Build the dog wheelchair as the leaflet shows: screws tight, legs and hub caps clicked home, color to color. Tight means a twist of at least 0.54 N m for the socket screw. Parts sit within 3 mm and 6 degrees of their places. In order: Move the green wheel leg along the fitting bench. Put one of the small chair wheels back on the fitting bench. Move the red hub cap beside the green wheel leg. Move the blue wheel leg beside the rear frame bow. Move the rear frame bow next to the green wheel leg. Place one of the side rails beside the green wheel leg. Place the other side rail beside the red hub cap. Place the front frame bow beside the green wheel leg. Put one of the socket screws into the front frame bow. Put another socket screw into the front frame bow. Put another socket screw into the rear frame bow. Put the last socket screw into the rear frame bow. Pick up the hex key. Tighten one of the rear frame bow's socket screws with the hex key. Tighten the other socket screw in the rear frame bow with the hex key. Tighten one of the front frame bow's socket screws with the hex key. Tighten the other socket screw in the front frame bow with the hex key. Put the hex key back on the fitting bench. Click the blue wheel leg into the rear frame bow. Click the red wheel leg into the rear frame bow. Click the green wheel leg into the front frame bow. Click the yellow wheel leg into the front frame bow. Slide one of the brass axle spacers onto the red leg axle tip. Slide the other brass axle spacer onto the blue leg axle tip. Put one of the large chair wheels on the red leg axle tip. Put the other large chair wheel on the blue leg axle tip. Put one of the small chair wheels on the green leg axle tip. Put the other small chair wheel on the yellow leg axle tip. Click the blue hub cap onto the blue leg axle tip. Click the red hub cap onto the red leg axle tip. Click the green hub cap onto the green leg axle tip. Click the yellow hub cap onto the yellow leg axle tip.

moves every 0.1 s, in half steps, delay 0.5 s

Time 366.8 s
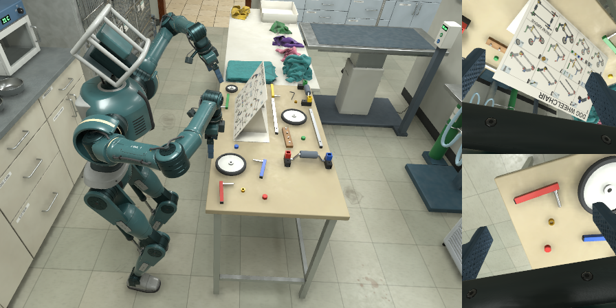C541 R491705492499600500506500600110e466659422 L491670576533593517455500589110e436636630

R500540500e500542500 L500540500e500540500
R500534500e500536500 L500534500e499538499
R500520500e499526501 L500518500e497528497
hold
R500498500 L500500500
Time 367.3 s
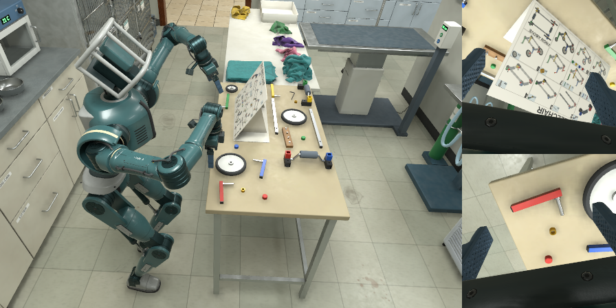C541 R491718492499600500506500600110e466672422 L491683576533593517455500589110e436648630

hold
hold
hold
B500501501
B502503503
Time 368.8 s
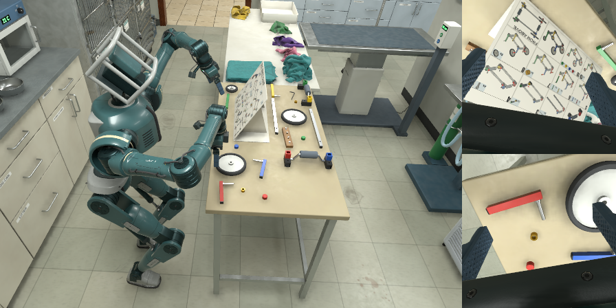C541 R496724506499600500500500600110e476677435 L492689590532593519450500586110e433654641

B517533536
B518535538
B519537540
B519538541
B519539542
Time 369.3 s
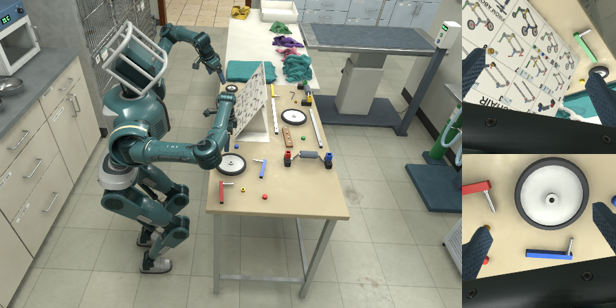C541 R505724533499600500489500599110e493677460 L491689615530593522440500580110e427654659

B520539543
B520540544
B520541544
B520541544
B520539543
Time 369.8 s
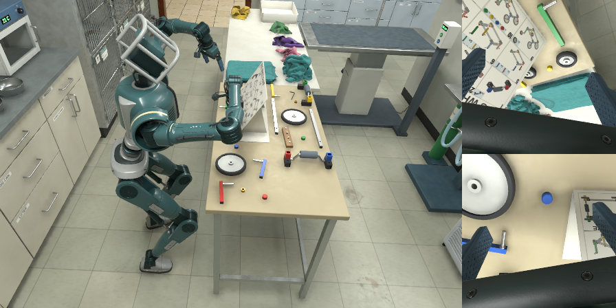C541 R511724570499600500474500596110e510677496 L485689649526593526429500570110e415654683

B520539543
B520539542
B519538541
B518536539
B517534537
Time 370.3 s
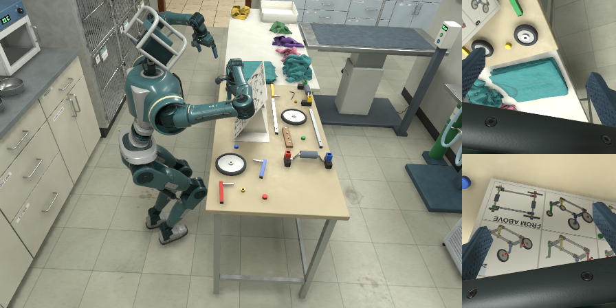C541 R512724611499600500458500591110e523677538 L472689685521593530418500557110e398654707

B517532536
B516530533
B515529531
B513526528
B512523525
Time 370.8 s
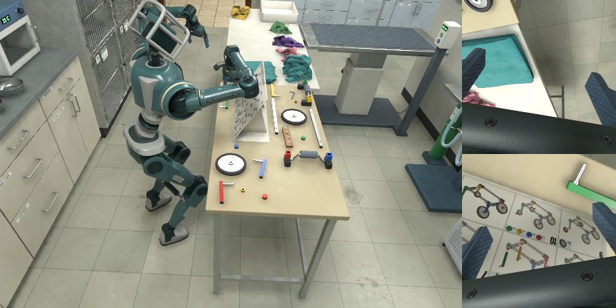C541 R506724648499600499445500583110e529677578 L456689715516593533410500544110e379654726

B510520522
B509517519
B508514516
B506511512
B504508509
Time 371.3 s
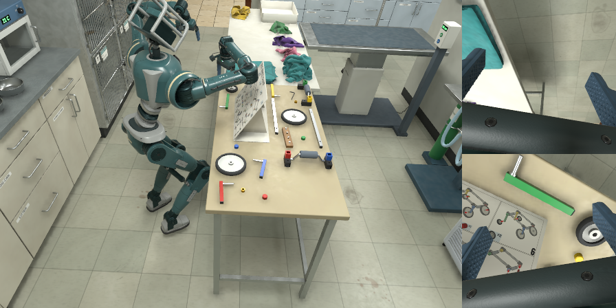C541 R499724676499600499436500577110e529677608 L441689737513593535406500534110e364654738

B503505505
hold
hold
hold
hold
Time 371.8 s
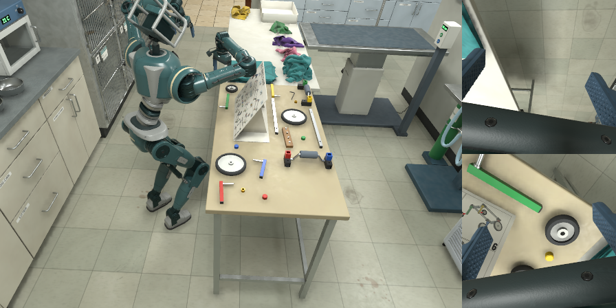C541 R494724688499600499432500573110e527677622 L433689746511593535404500529110e356654743

hold
R513488490503500497500 L516512487497498500496
R529474481504500493500 L534526469496496501488
R546460470507500490500 L556542451491496503500
R557450461510500487500 L570554440489494503489e582474498
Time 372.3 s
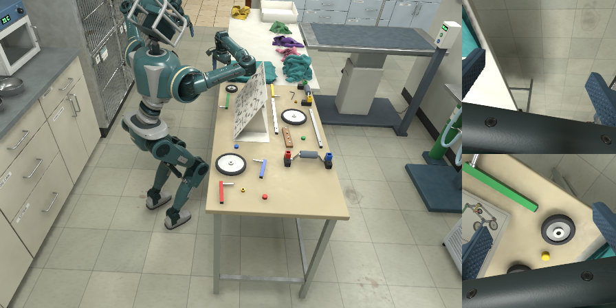C541 R494724689499600499431500573110e527677623 L433689747511593536404500528110e355654743

R567438454513500485500 L582562432487492501500e599472493
R573434449513500482500 L586564425487492501490e609480489
R574432447513500482500 L587564423486492503500e615492486
R574430447513500482500 L587566426486492503490e616502482
R576428446513500482500 L589566425486492503500e615510478
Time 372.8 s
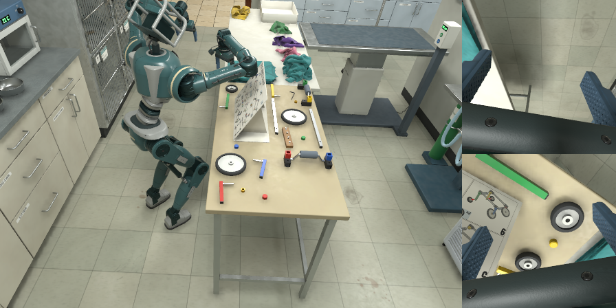C541 R502716683506600505431501573110e529674613 L444697738508595531403500525089e368649744

R573432449512500483500 L587564423487494501489e611520473
R567438454512500486500 L589566425486492500500e608530468
R559446460510500487500 L589566425486492500489e604538463
R543460469507502487500 L589564425486492500500e600546459
R529472481506502492500 L587562426486492500491e593552455
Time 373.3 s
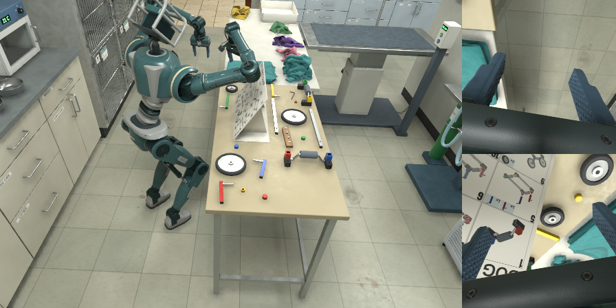C541 R522697669522596518431503573110e530671592 L467715718503598520401499517070e399647739

R516486490 L583560430486492500500e584554452
L576554437487494498496
L559542451490496498500
L541528468493496498500
L521512485
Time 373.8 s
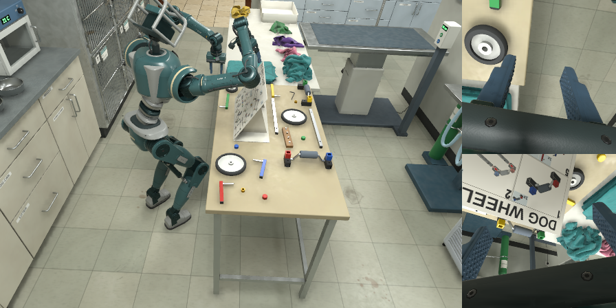C541 R537684659533591526432504573110e528671581 L493734695500600507400499509042e427658728

L507504496
hold
hold
L503524506
L506548509
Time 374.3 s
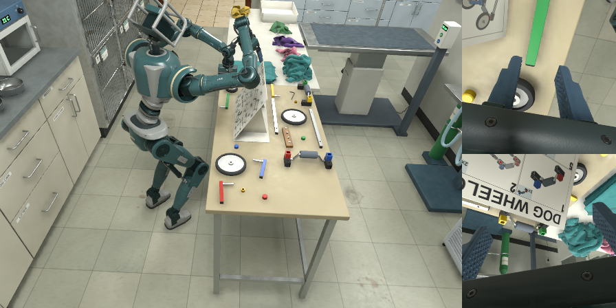C541 R537684659533591526432504573110e528671581 L504742686499600500400499505038e440668719

L504558507
L503554506
L501548504
L501544501
L500538500
